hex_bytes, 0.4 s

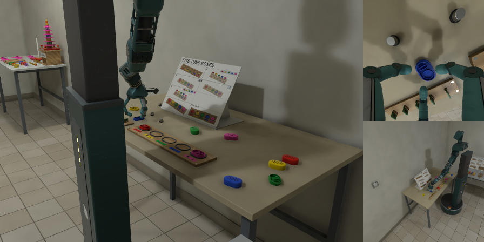R -210 476 1477, 0 100 0, -39 -1 -92, 55, tips 0 -36 141, 31 18 141, -31 18 141. Base. Camera 495, 0 32 95, 100 0 0

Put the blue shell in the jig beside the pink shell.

8048098AC8008008009F5800800800800800800800800800800800800
